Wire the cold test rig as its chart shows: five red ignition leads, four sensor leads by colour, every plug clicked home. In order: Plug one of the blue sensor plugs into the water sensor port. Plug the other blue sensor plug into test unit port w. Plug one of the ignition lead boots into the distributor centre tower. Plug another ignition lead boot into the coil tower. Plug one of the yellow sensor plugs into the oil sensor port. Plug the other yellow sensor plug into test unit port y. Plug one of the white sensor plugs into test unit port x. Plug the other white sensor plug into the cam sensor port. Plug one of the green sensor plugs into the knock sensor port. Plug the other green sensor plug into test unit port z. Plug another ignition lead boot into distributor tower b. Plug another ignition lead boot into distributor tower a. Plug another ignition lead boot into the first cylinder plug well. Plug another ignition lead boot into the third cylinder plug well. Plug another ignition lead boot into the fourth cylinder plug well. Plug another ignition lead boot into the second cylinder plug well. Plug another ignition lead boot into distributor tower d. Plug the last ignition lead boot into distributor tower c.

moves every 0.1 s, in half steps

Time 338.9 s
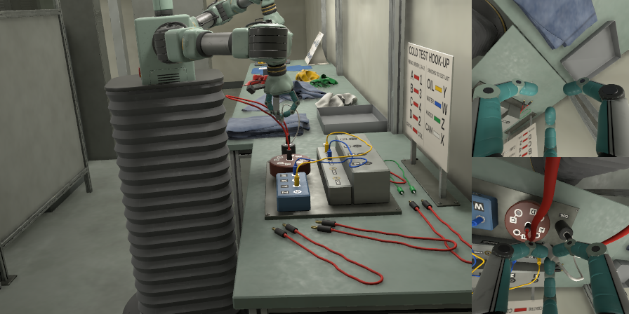C517 R528589641506598516535483592010t500488631i512505632m488505632e516523565 L545546763525597506525487596044t500530633i526485632m474485633e482506813

B499500420
Rt500505497 B499500425
B500501431
B500501439
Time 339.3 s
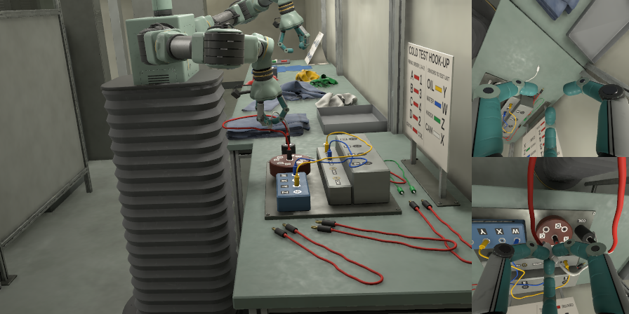C517 R518589622510598515553483583008t500490629i512505633m488505633e489523550 L560546739526597501544487589044t500530633i526485632m474485633e509506800

B500500448
B499500459
B499500469
B500500481
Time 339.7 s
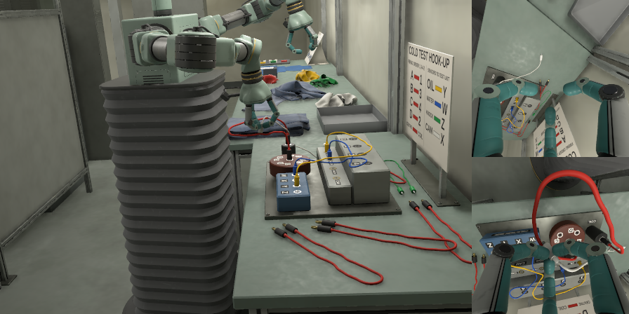C517 R512589614511598513561483577009t500490629i512505633m488505633e473523544 L565546726526597499553487584044t500530633i526485632m474485633e523506790

hold
hold
hold
hold
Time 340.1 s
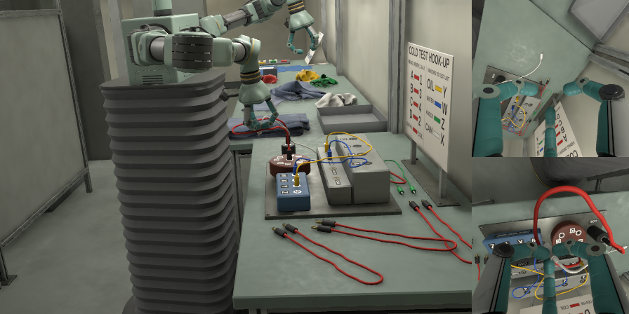C517 R511589613511599513562483576009t500490629i512505633m488505633e471523544 L566546724526597498554487583044t500530633i526485632m474485633e524506788

hold
hold
hold
hold
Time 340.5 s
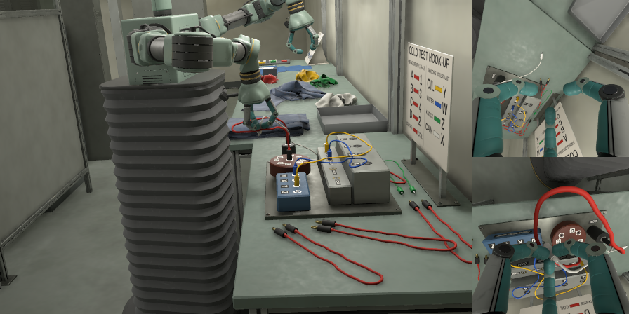C517 R511589613511599513562483576009t500490629i512505633m488505633e471522544 L565546724526597498554487583044t500530633i526485632m474485633e524506788

hold
hold
hold
R498496499
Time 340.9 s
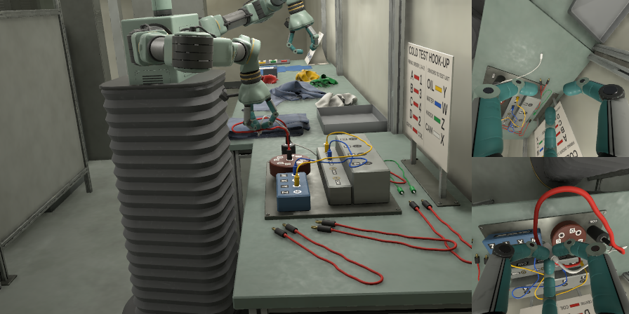C517 R511589613511599513562483576009t500490629i512505633m488505633e471523544 L566546724526597498554487583044t500530633i526485632m474485633e524506788

R504486493505498497500
R513474482512498492500
R534472460521496484500
R553480437529494478500
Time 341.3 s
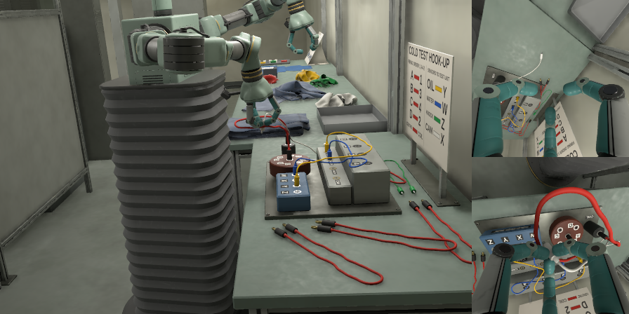C517 R514586610515597520560475576009t500490629i512505633m488505633e466523541 L566546724526597498554487583044t500530633i526485632m474485633e524506788

R567502421535492474500
R572524412535492474500
R570552415533494473500
R565574424529494475500
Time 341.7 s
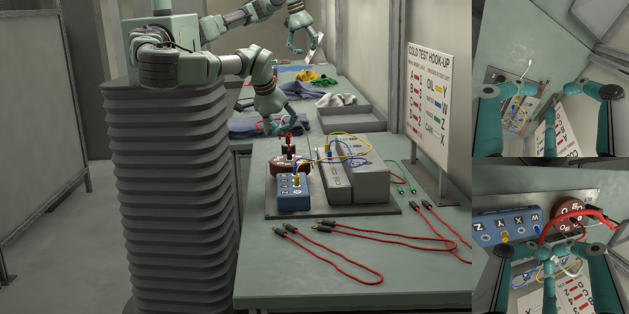C517 R526590597526588539552453571008t500490629i512505633m488505633e452530537 L565546724526597498554487583044t500530633i526485632m474485633e524506788

R553600437525496477500
R540614453521496481500
R522606471514498486500
R510586485
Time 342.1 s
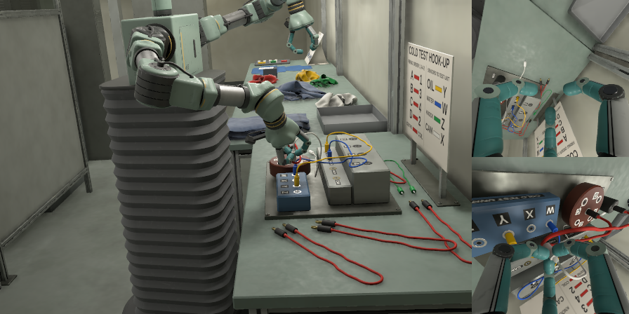C517 R533605590533581549546441566008t500490629i512505633m488505633e449539537 L565546724526597498554487583044t500530633i526485632m474485633e524506788

R501552496502500494500
hold
R499506502
R499500502
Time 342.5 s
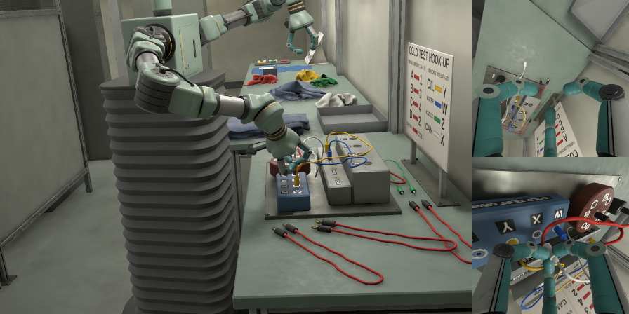C517 R533612590535579550545439565008t500490629i512505633m488505633e449543538 L565546724526597498554487583044t500530633i526485632m474485633e524506788

hold
hold
R475496508
R451492514
R422492523
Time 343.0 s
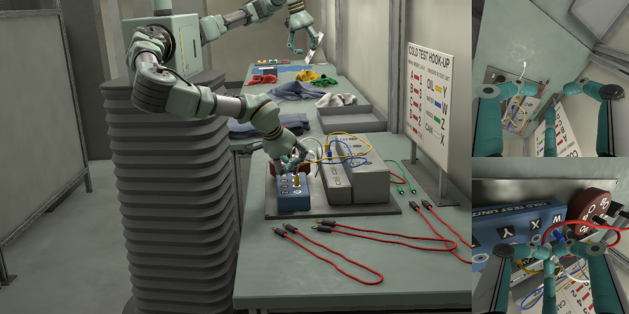C517 R529612591535579550545439565008t500490629i512505633m488505633e447542538 L566546724526597498554487583044t500530633i526485632m474485633e524506788

R408490532
R398492542
R397490554
R402490566
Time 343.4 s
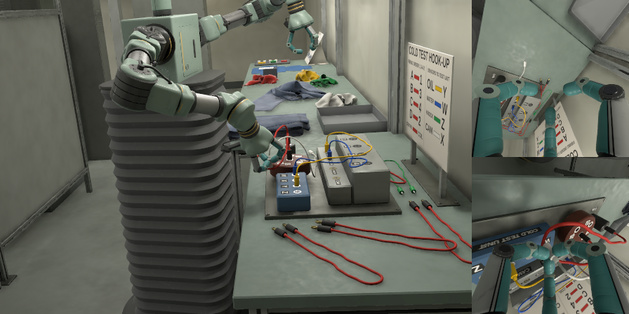C517 R514610597535579550545439565008t500490629i512505633m488505633e437539536 L565546724526597498554487583044t500530633i526485632m474485633e524506788

R408492577
R416492586
R426490587
R448476571
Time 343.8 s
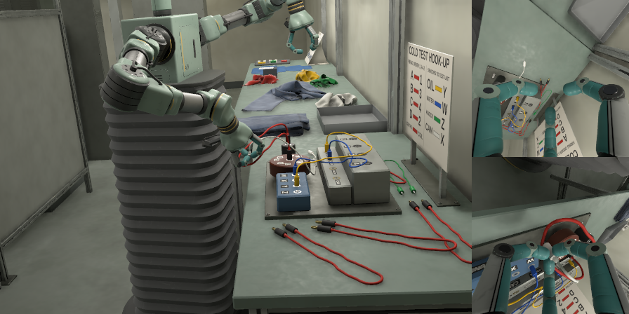C517 R502610608535579550545439565008t500490629i512505633m488505633e431539535 L565546724526597498554487583044t500530633i526485632m474485633e524506788

R470458545
R492438519
R503420503
R516406487
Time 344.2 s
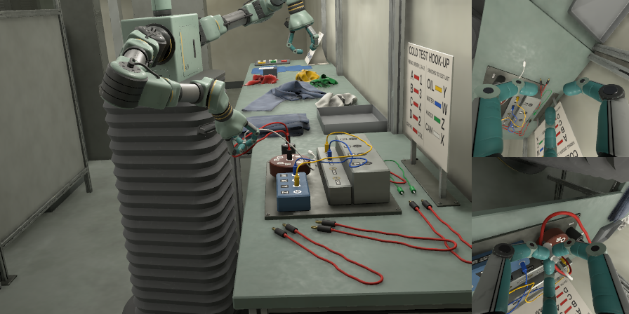C517 R499602614535579550545439565008t500490629i512505633m488505633e431537535 L565546724526597498554487583044t500530633i526485632m474485633e524506788

R525398471
R543402450
R554412436
R545438447
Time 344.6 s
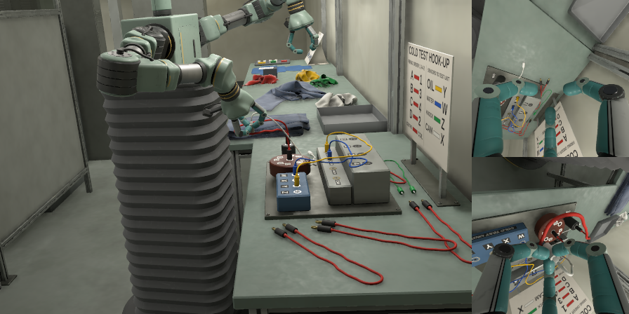C517 R506585606535579550545439566008t500490629i512505633m488505633e429531534 L565546724526597498554487583044t500530633i526485632m474485633e524506788

R527464468
hold
hold
hold
hold
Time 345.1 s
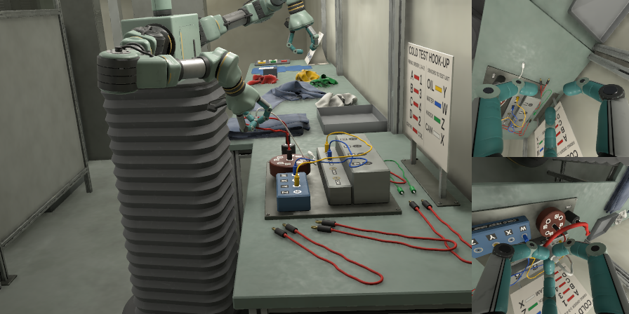C517 R508582603535579550545439565008t500490629i512505633m488505633e429530534 L565546724526597498554487583044t500530633i526485632m474485633e524506788

R504492529e531500500
R510484556
R514474583
R514464588
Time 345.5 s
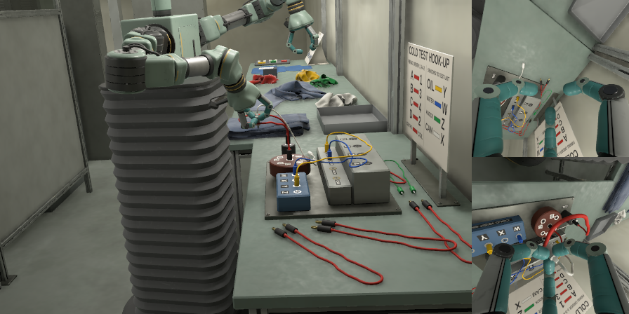C517 R509581609535579550545439565008t500490629i512505633m488505633e435530534 L565546724526597498554487583044t500530633i526485632m474485633e524506788

R510446574
R504428554
R500410528
R498400512
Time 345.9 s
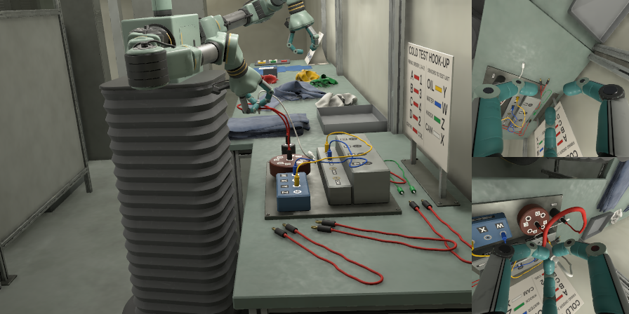C517 R511573619535579550545439565008t500490629i512505633m488505633e446528535 L566546724526597498554487583044t500530633i526485632m474485633e524506788

R501402496
R504412485
R504440485
hold
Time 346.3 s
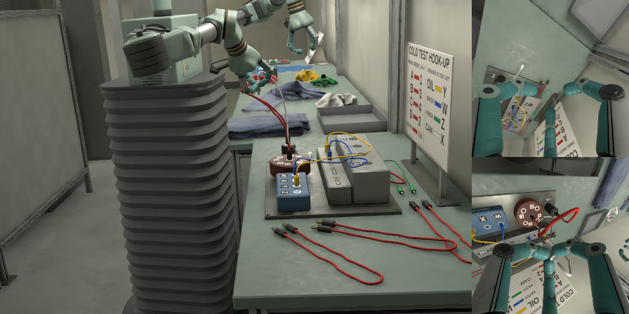C517 R512557618535579550545439565008t500490629i512505633m488505633e446522536 L565546724526597498554487583044t500530633i526485632m474485633e524506788

hold
hold
R499496502
hold
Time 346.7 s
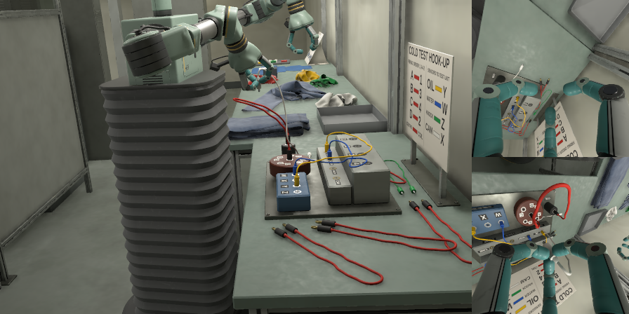C517 R512556617535579550545439565008t500490629i512505633m488505633e446521536 L565546724526597498554487583044t500530633i526485632m474485633e524506788

hold
hold
R497498500
hold
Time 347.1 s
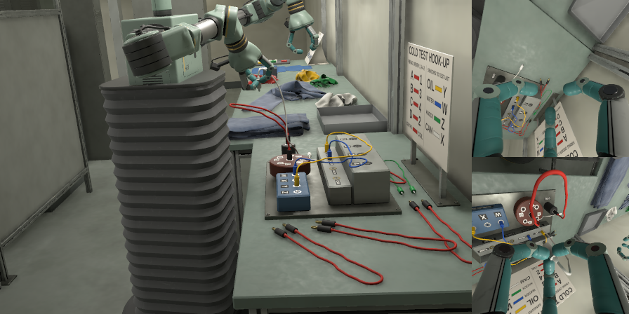C517 R512556618535579550545439565008t500490629i512505633m488505633e446521536 L565546724526597498554487583044t500530633i526485632m474485633e524506788

hold
hold
hold
hold
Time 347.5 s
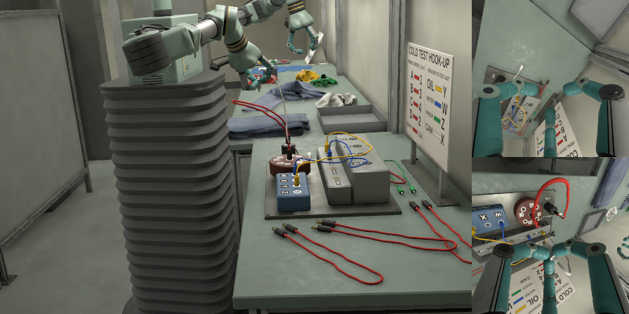C517 R512556617535579550545439565008t500490629i512505633m488505633e446521536 L565546724526597498554487583044t500530633i526485632m474485633e524506788

hold
hold
hold
R501498496
R519502471499500502500
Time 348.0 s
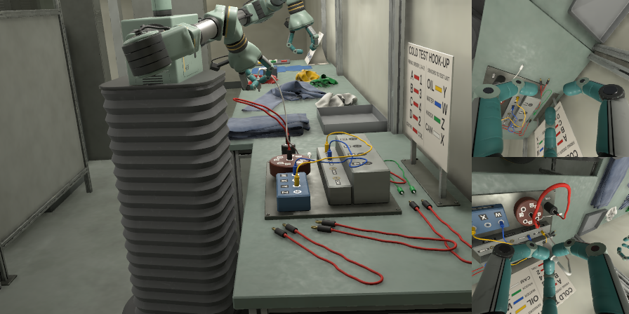C517 R512556617535579550545439565008t500490629i512505633m488505633e446521535 L565546724526597498554487583044t500530633i526485632m474485633e524506788

R540510440497500503500
R564526410495500503500
R576546394495500503500
R581570395495500503500
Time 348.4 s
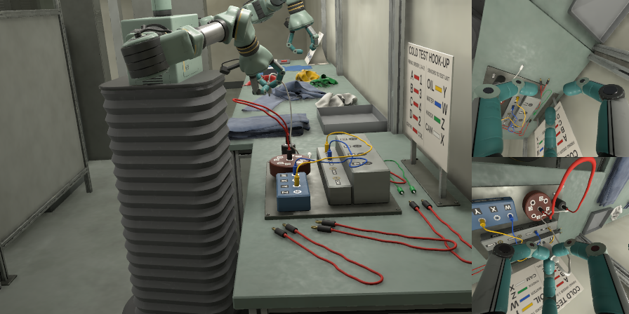C517 R521559606533581549546441567008t500490629i512505633m488505633e445523535 L565546724526597498554487583044t500530633i526485632m474485633e524506788

R575594406495500503500
R561614425495500503500
R545628444493500502500e525546508
R527636465e518544507
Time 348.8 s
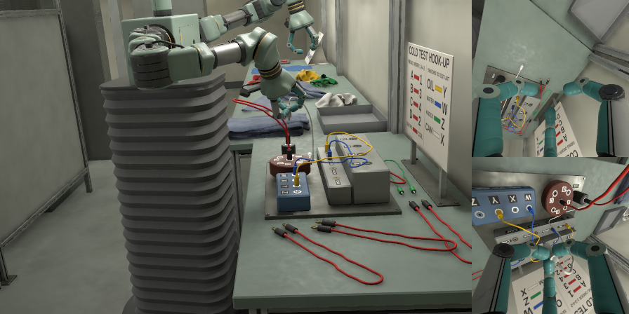C517 R532576592531583547547444568008t500490629i512505633m488505633e449530536 L566546724526597498554487583044t500530633i526485632m474485633e524506788

R512638479
R502632491
R498624499
R497612500
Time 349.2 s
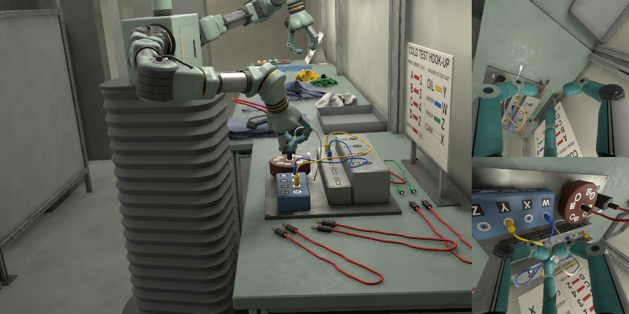C517 R534598589531583546547445569008t500490629i512505633m488505633e450538537 L565546724526597498554487583044t500530633i526485632m474485633e524506788

R497598500
R497572500
R497546500
R499522502
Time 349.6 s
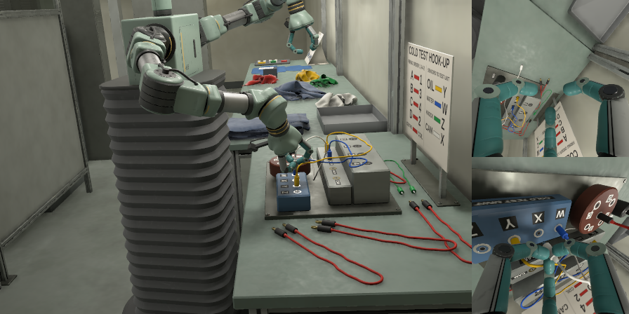C517 R534612589531583546547445569008t500490629i512505633m488505633e451544539 L565546724526597498554487583044t500530633i526485632m474485633e524506788

hold
hold
hold
R493508502499500502500
R487518502497500503500
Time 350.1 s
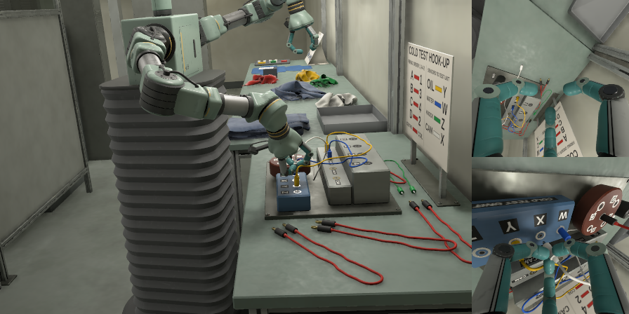C517 R534614589531583546547445569008t500490629i512505633m488505633e451544539 L565546724526597498554487583044t500530633i526485632m474485633e524506788

R490522502
R497518503
R503512503
R506508505
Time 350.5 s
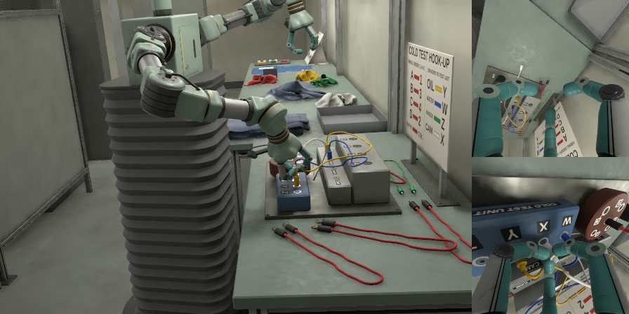C517 R533617589530584545547446570008t500490629i512505633m488505633e452546540 L565546724526597498554487583044t500530633i526485632m474485633e524506788

R503506503
hold
R500504500
R499506502497500500500
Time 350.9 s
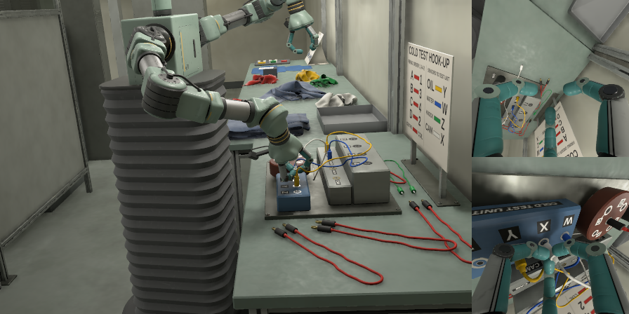C517 R534618590530584545547446570008t500490629i512505633m488505633e453546540 L565546724526597498554487583044t500530633i526485632m474485633e524506788

R499506502489500507500
R497506500481500513500
R498506499474500518500
R497506497470500519500
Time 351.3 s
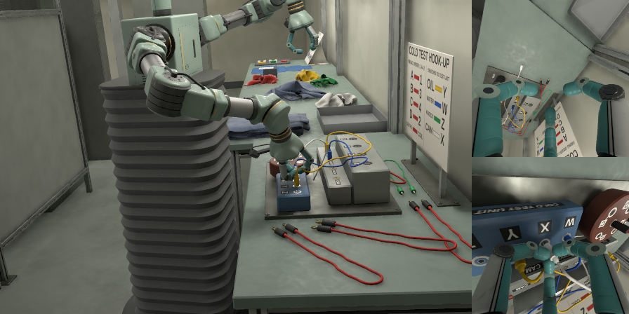C517 R534618590526589538550454573008t500490629i512505633m488505633e456546541 L565546724526597498554487583044t500530633i526485632m474485633e524506788

R495508496469500521500
R494508495469500521500
R494508495477502517500t500504498i485494490m515494490
hold
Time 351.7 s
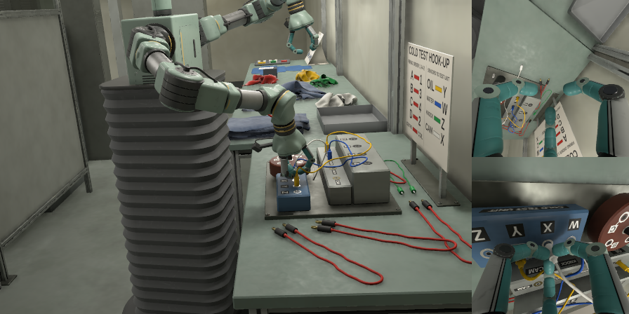C517 R533619589517596524554471579008t500490629i512505633m487505632e463544543 L565546724526597498554487583044t500530633i526485632m474485633e524506788

hold
hold
hold
R494508495493500505500t500504498
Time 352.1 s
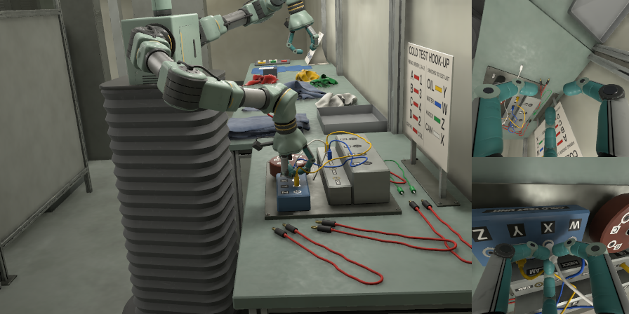C517 R533619589515596522555473579008t500490629i512505633m487505633e465543543 L565546724526597498554487583044t500530633i526485632m474485633e524506788

R495506496487500510500t500501499i489496493m511496493
R497504500480500514500t500496502i497500498m503501498
R502504504477500515500t500493503i502504500m498504500
R502502507477500515500t500492503i503505500m497505500
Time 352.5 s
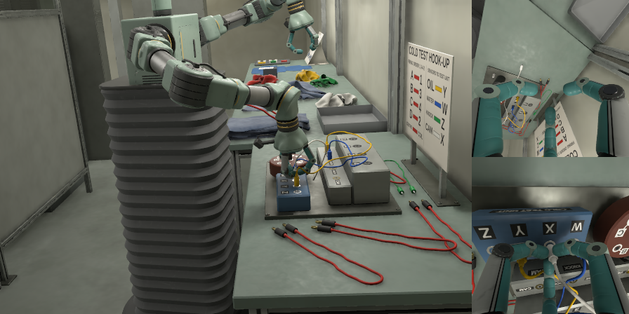C517 R533619589510599514556483581012t500487631i513505632m487505632e469542545 L565546724526597498554487583044t500530633i526485632m474485633e524506788

R504500508482500511500t500495502
R502496507488500508500m498503501
hold
R497496503m500500501
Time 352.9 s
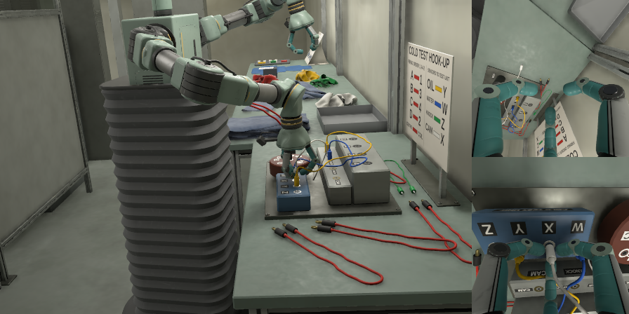C517 R534620590504600506556493582020t500482633i515509632m484510633e475541548 L566546724526597498554487583044t500530633i526485632m474485633e524506788

Rt500505500i497498500m503497500
Rt500506500i496497500m504497500
R498498499m505497499
Ri496497500m505497500
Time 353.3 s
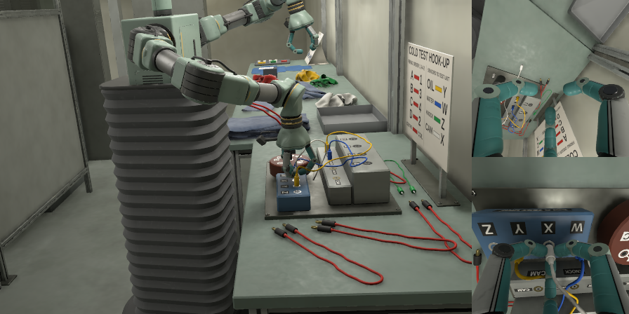C517 R534620590504600506556493582013t500486633i513508633m487508633e475541548 L565546724526597498554487583044t500530633i526485632m474485633e524506788

Rt500499499i496498500m500499499
R496498499t500504497i495497497m505497496
R495498496t500512492i486492488m515491488
R494502495t500515490i483490484m519489484
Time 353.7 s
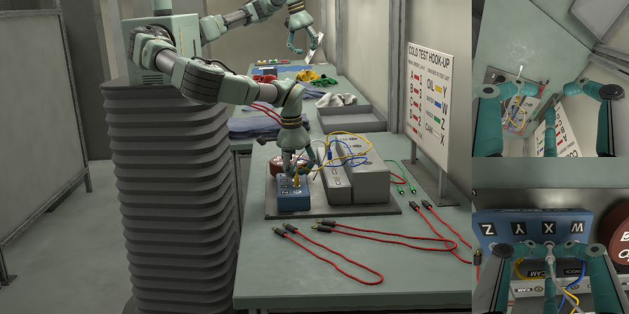C517 R534620589504600506556493582009t500487632i510506632m489507632e475541548 L565546724526597498554487583044t500530633i526485632m474485633e524506788

R495504496
R497510497t500514490
R496516499t500516489i481489483m520488483
R497520500t500517487i479488481m522487480
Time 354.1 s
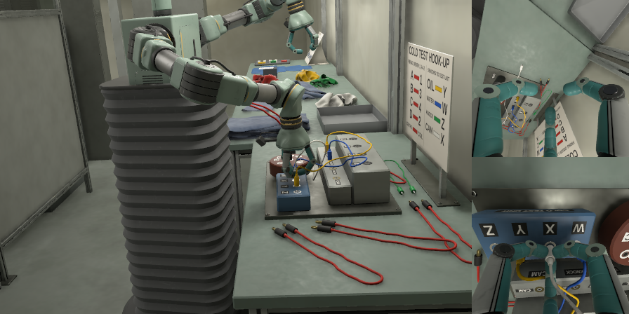C517 R533620589504600506556493582008t500488632i510506632m489507632e474542548 L565546724526597498554487583044t500530633i526485632m474485633e524506788

R497522500t500519485i477487478m524486477
R497522497
R497518497
hold
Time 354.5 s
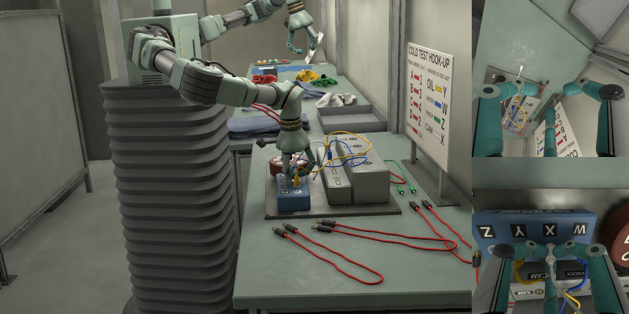C517 R533621589505600506556493582008t500488632i510506631m489507632e475542548 L565546724526597498554487583044t500530633i526485632m474485633e524506788

hold
R497512497
R497504497
R497500497
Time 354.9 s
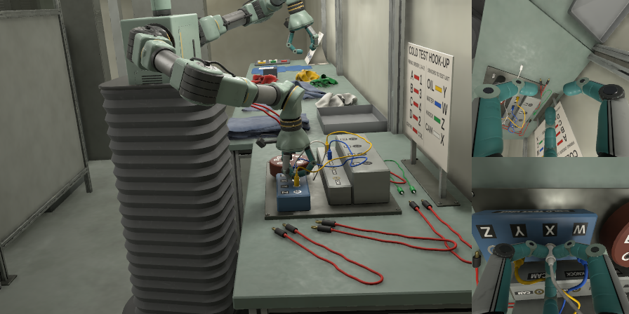C517 R533621589504600506556493582008t500488632i510506631m489507632e475542548 L565546724526597498554487583044t500530633i526485632m474485633e525506788

R497498497
hold
hold
hold
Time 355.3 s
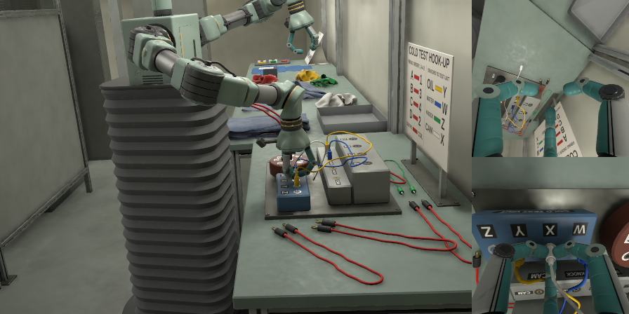C517 R533621589504600506556493582008t500489632i510506632m489507632e475542548 L566546724526597498554487583044t500530633i526485632m474485633e524506788

Rt500513490i483489485m518489484
Rt500503497i495496495m506496495
Rt500495500i504502500m497501500
R497498497t500494501i505503501m495502501
Rt500494501i505503501m495502501
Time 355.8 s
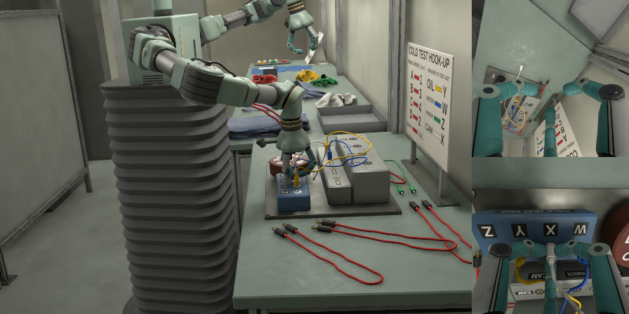C517 R533621589504600506556493582016t500484633i514508632m486508632e474542548 L566546724526597498554487583044t500530633i526485632m474485633e524506788

Ri504502501m496502501
Rt500499500i501500500m499501500
R497494503t500499500i501500500m499501500
R499484502
R497468500m499500500
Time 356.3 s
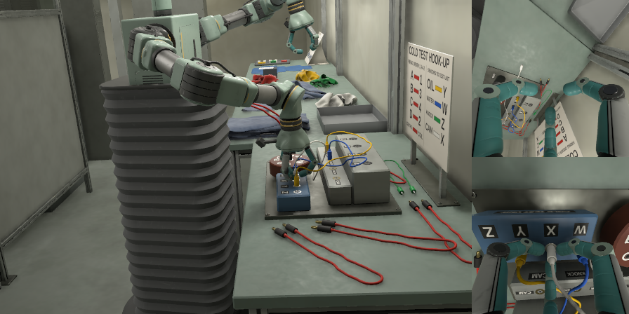C517 R533621589504600506556493582021t500481633i516509633m484510633e474542548 L565546724526597498554487583044t500530633i526485632m474485633e524506788

R497444497
R495422496
R495390496
R496364499
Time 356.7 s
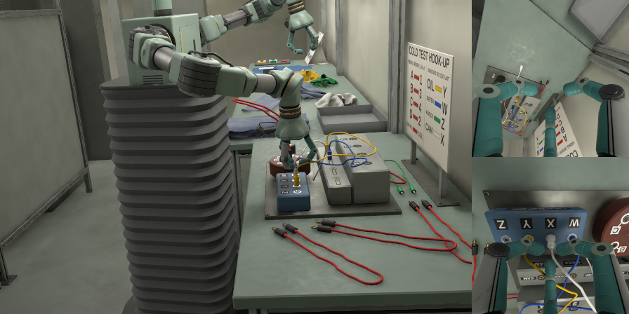C517 R533612588504600506556493582022t500481633i516509633m483510633e473536546 L565546724526597498554487583044t500530633i526485632m474485633e524506788

R497346500498498499500
R497340500497496497500
R497340497495496496500
R495338496495496496500
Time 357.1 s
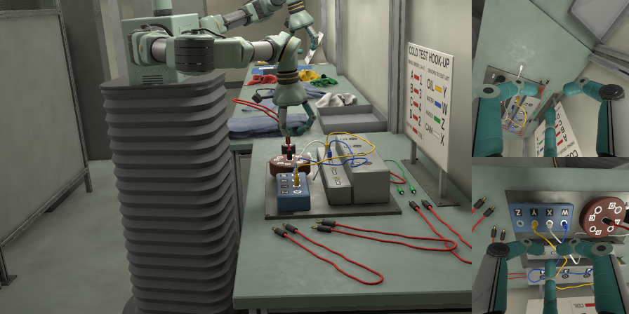C517 R533585588506600505555493583022t500481633i516509633m483509633e472522544 L565546724526597498554487583044t500530633i526485632m474485633e524506788

R494338495494494495500
R494338495495492493500
R494340492492490491500
R493346489489490488500
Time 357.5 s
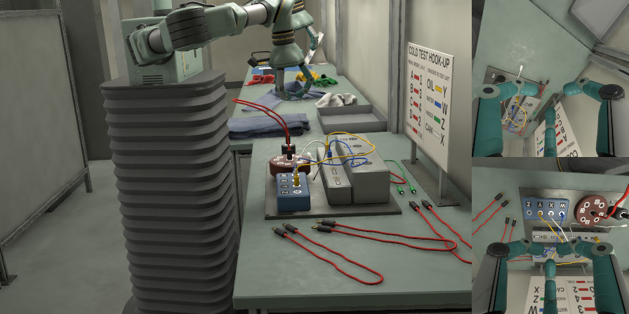C517 R533560587510600502552493585022t500481633i516509633m483509633e470508545 L565546724526597498554487583044t500530633i526485632m474485633e524506788

R489372482483484483500
R488406477477480478500
R488464480477480481500
R492510485483486486500
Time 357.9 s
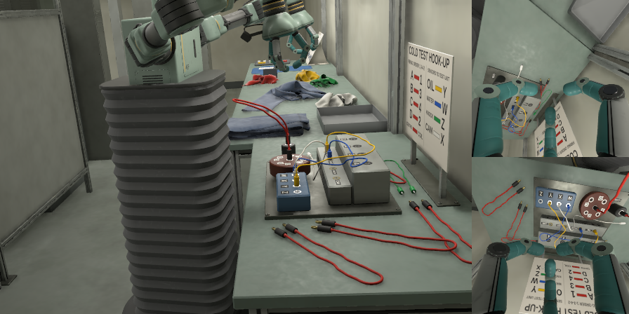C517 R531543584520598493543498590022t500481633i516509633m483509633e465499545 L565546724526597498554487583044t500530633i526485632m474485633e524506788

R495528493
R497522497
hold
hold
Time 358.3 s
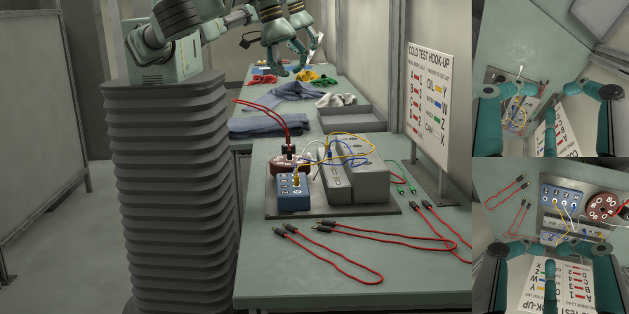C517 R531547582524597490540500592022t500481633i516509633m483509633e465502544 L566546724526597498554487583044t500530633i526485632m474485633e524506788

hold
B500501500
B500509501
B499523502
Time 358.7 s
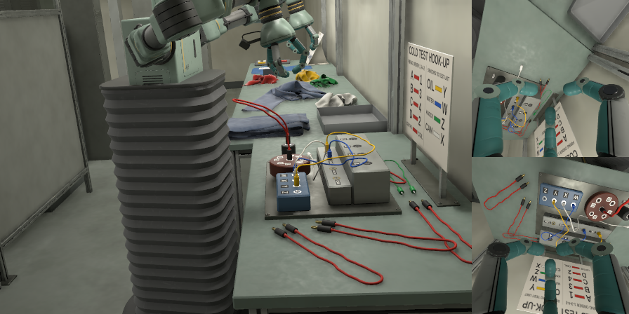C517 R531547583524597490540499592022t500481633i516509633m483509633e465502545 L565545725526597499553487583044t500530633i526485632m474485633e524506789

B498538503
B497547504
B497547504
B498538503
